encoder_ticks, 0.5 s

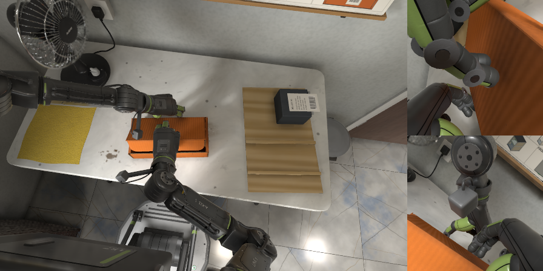R joints 11 24 -57 126 -25 -74 56, 397 -33 125, 38 8 -92, 91 14 39, 45, tips 15 16 124, 24 75 125, 6 75 125, -10 41 66, -21 39 60. L joints 83 15 -123 80 66 -18 8, 517 -13 54, 22 8 -97, -27 96 2, 63, tips 15 -8 124, 23 -86 126, 7 -85 125, -10 -40 66, -22 -39 59. Torso joints 453. Base. Camera 173 -187 809, 35 4 -94, 14 -99 1
2175,2321,1395,3481,1764,1210,2683,45,15,16,124,24,75,125,6,75,125,-10,41,66,-21,39,60,2989,2223,645,2957,2798,1847,2136,63,15,-8,124,23,-86,126,7,-85,125,-10,-40,66,-22,-39,59,453,0,0,2048

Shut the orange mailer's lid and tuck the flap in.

2229,2301,1416,3460,1888,1147,2638,29,16,22,124,24,75,125,6,76,125,-10,40,65,-21,39,60,2988,2223,646,2959,2794,1846,2138,62,16,-8,124,24,-85,125,7,-85,125,-10,-40,66,-21,-40,59,453,0,0,2048
